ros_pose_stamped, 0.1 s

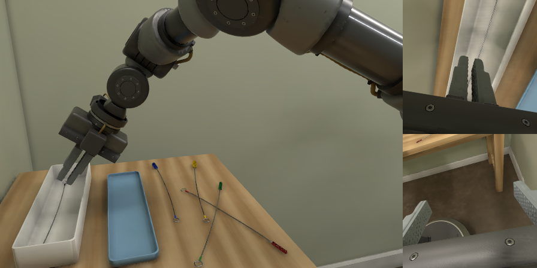R 454 -24 232, -2 82 -57, 100 0 -5, 110. L 390 832 95, 7 59 -81, 0 -81 -59, 7. Camera -212 743 349, 92 -26 -30, -28 -96 0
right_pose: {position: {x: 0.4536, y: -0.0243, z: 0.2320}, orientation: {x: -0.634, y: -0.617, z: -0.315, w: 0.343}}
right_gripper: {position: 0.1100}
left_pose: {position: {x: 0.3903, y: 0.8315, z: 0.0950}, orientation: {x: -0.950, y: 0.013, z: -0.034, w: 0.309}}
left_gripper: {position: 0.0071}

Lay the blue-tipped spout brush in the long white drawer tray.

right_pose: {position: {x: 0.4535, y: -0.0240, z: 0.2322}, orientation: {x: -0.635, y: -0.617, z: -0.315, w: 0.343}}
left_pose: {position: {x: 0.4016, y: 0.7807, z: 0.1118}, orientation: {x: -0.953, y: 0.010, z: -0.085, w: 0.291}}
left_gripper: {position: 0.0141}
